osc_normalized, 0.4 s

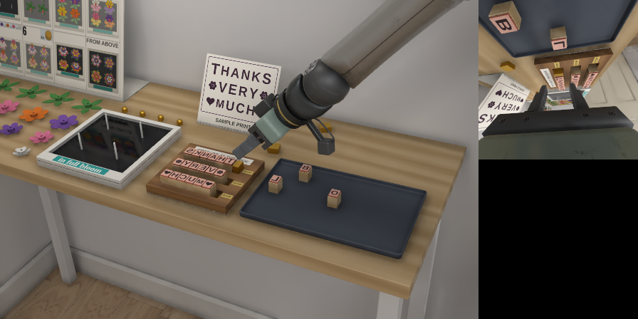R 672 -173 80, 69 -3 -73, 6 100 1, 44. Base. Camera 204 720 705, 40 -74 -55, -89 -45 -4

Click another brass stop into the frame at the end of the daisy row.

[-0.016, -0.051, 0.009, 0.066, 0.128, -0.256, 0.20, 0.000, 0.000, 0.000]
